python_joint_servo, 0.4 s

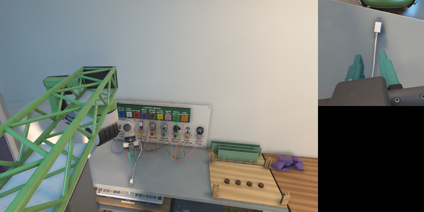R joints -47 84 119 137 93 69 -98, 590 -86 111, -37 -9 -92, -20 98 -2, 30. Torso joints 539. Base. Camera -387 -212 930, 91 -4 -42, -4 -100 0
arm.servo_j([-0.826, 1.466, 2.077, 2.383, 1.620, 1.211, -1.717])
arm.gripper.move(0.030)
torso.move(0.539)
base.move(0.000, 0.000, 0.000)

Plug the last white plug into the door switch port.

arm.servo_j([-0.780, 1.443, 2.133, 2.368, 1.722, 1.212, -1.722])
